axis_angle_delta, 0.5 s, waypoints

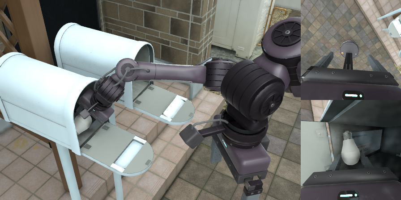R 707 -532 1106, 46 -35 -81, 64 -50 58, 57. L 445 -4 1370, 0 0 -100, 0 -100 0, 110. Camera 656 298 1835, -17 -76 -63, -98 22 0

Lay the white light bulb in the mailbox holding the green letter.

right position: -9.4 6.9 2.8; rotation: -0.34 -0.94 -0.06 0.1; gripper: 5.4
left position: 0.0 0.0 0.0; rotation: -0.78 -0.62 0.08 0.1
